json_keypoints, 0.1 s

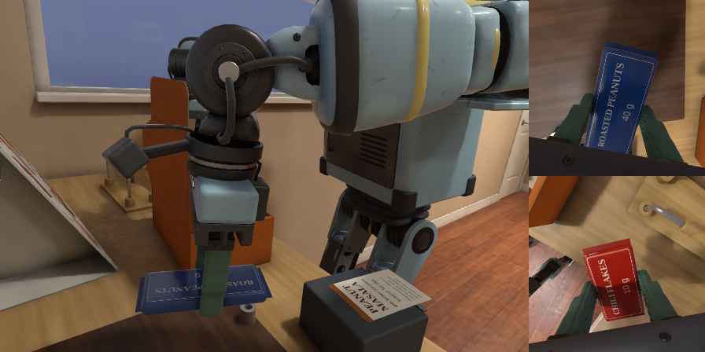R 455 -221 153, 0 0 -100, 84 -54 0, 49. L 563 366 138, 8 -3 -100, -18 -98 1, 54. Base. Camera 647 649 346, -42 -86 -29, -90 42 7
{"right": {"points": [455.1, -221.7, 273.4, 425.8, -202.7, 153.5, 483.5, -240.0, 153.2]}, "left": {"points": [553.6, 368.7, 258.0, 556.9, 329.2, 138.9, 570.0, 401.9, 138.0]}, "base": [0.0, 0.0, 0.000]}

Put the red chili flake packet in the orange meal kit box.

{"right": {"points": [455.5, -222.6, 272.7, 429.7, -205.7, 152.8, 480.8, -238.7, 152.6]}, "left": {"points": [554.5, 367.6, 257.7, 558.2, 332.3, 138.5, 569.9, 396.8, 137.7]}, "base": [-32.7, -4.8, 0.088]}
